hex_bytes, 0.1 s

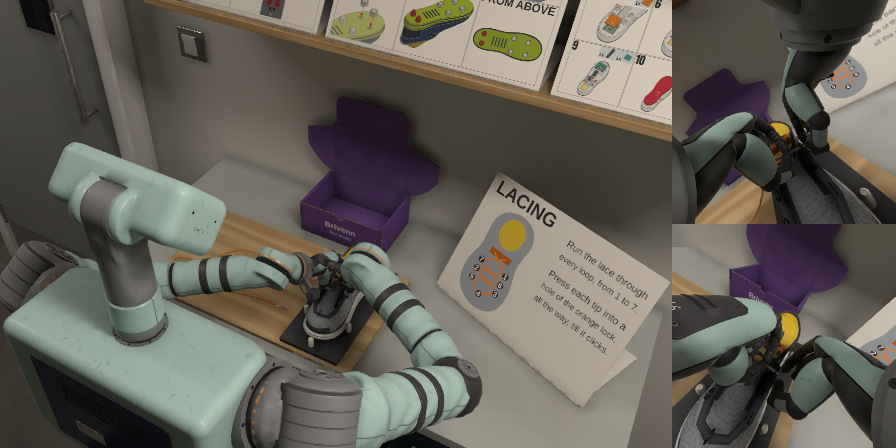R 33 1046 995, -34 93 9, 51 11 86, 5, tips 15 27 90, 15 52 91, 5 36 62. L 11 1041 1013, 40 91 10, -53 32 -78, 0, tips 15 -32 91, 16 -44 92, 5 -38 53. Base. Camera 1150, 0 65 76, 100 0 0

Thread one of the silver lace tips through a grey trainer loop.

8007FF805800800800EF080080080080080080080080080082C7FB814800800800FFF800800800800800800800800800800800800
